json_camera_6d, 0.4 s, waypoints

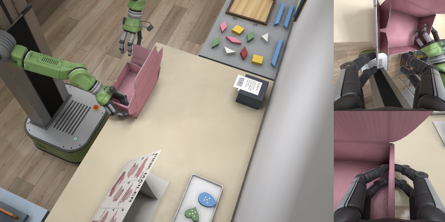R -181 -2 1350, 70 58 42, -35 79 -50, 5, tips 19 -6 144, 18 15 144, -18 12 144, -18 -8 142. L -168 -280 1396, -20 83 52, -33 45 -83, 58, tips 18 36 147, 18 -38 147, -18 -36 146, -18 36 146. Base. Camera 1179, 2 -53 -85
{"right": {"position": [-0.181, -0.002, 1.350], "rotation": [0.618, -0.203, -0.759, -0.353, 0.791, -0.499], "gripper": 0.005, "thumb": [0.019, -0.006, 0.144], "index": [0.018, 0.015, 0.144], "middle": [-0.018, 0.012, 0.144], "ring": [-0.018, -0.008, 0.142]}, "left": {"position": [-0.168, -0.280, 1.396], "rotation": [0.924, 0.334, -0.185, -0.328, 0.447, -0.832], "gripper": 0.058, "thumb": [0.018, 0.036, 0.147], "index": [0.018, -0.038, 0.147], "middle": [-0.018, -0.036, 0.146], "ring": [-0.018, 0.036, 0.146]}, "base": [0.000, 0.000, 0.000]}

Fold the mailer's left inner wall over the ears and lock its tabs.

{"right": {"position": [-0.184, 0.001, 1.356], "rotation": [0.611, -0.211, -0.763, -0.357, 0.787, -0.503], "gripper": 0.000, "thumb": [0.019, 0.004, 0.139], "index": [0.018, 0.003, 0.140], "middle": [-0.018, 0.000, 0.139], "ring": [-0.018, 0.002, 0.138]}, "left": {"position": [-0.200, -0.215, 1.354], "rotation": [0.923, 0.339, -0.183, -0.327, 0.438, -0.837], "gripper": 0.053, "thumb": [0.018, 0.037, 0.147], "index": [0.018, -0.033, 0.147], "middle": [-0.018, -0.036, 0.146], "ring": [-0.018, 0.037, 0.147]}, "base": [0.000, 0.000, 0.000]}
